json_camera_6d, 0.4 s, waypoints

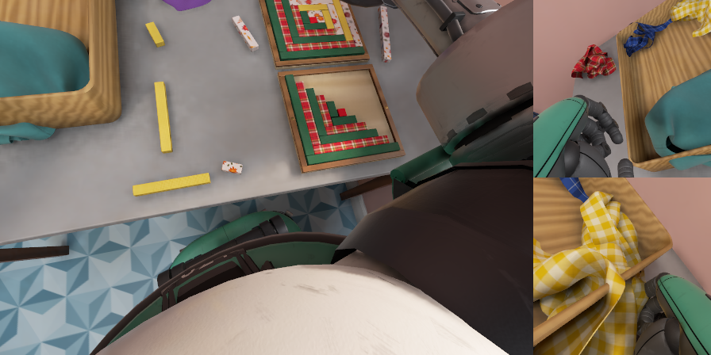R -263 -444 454, -12 28 95, -59 -79 16, 3, tips 17 33 107, 18 59 108, 7 43 71, -10 40 63, -21 39 56. L -459 -83 132, -13 26 96, 45 88 -17, 9, tips 18 -30 107, 18 -65 108, 7 -43 74, -10 -41 66, -21 -39 59. Base. Head -27 61. Camera 355, 13 -26 -96
{"right": {"position": [-0.263, -0.444, 0.454], "rotation": [-0.800, 0.541, -0.259, -0.588, -0.793, 0.160], "gripper": 0.003, "thumb": [0.017, 0.033, 0.107], "index": [0.018, 0.059, 0.108], "middle": [0.007, 0.043, 0.071], "ring": [-0.010, 0.040, 0.063], "little": [-0.021, 0.039, 0.056]}, "left": {"position": [-0.459, -0.083, 0.132], "rotation": [0.884, -0.408, 0.230, 0.450, 0.876, -0.173], "gripper": 0.009, "thumb": [0.018, -0.030, 0.107], "index": [0.018, -0.065, 0.108], "middle": [0.007, -0.043, 0.074], "ring": [-0.010, -0.041, 0.066], "little": [-0.021, -0.039, 0.059]}, "base": [0.000, 0.000, 0.000], "head": [-0.478, 1.058]}

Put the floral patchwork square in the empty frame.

{"right": {"position": [-0.259, -0.449, 0.435], "rotation": [-0.800, 0.541, -0.258, -0.588, -0.794, 0.157], "gripper": 0.000, "thumb": [0.018, 0.040, 0.103], "index": [0.019, 0.052, 0.105], "middle": [0.006, 0.043, 0.067], "ring": [-0.010, 0.040, 0.059], "little": [-0.021, 0.040, 0.054]}, "left": {"position": [-0.459, -0.084, 0.132], "rotation": [0.886, -0.401, 0.234, 0.445, 0.878, -0.178], "gripper": 0.009, "thumb": [0.018, -0.029, 0.107], "index": [0.018, -0.065, 0.108], "middle": [0.007, -0.043, 0.074], "ring": [-0.010, -0.041, 0.067], "little": [-0.022, -0.040, 0.059]}, "base": [0.000, -0.001, 0.000], "head": [-0.478, 1.057]}
